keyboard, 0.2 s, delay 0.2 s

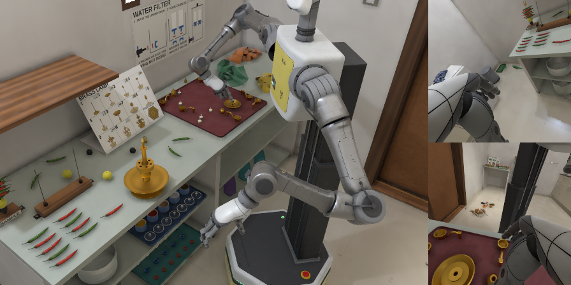R 80 1074 1859, 30 91 29, 69 0 -72, 73, tips 9 -10 133, 16 112 134, 7 47 80, -11 43 71. L 53 965 820, 0 100 0, 95 0 32, 104, tips 9 10 133, 25 -112 135, 7 -113 135, -11 -113 131. Base. Camera 1189, 1 60 80, 100 -2 0

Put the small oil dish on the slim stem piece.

R> d20 f25 w29 q6 j1 x1
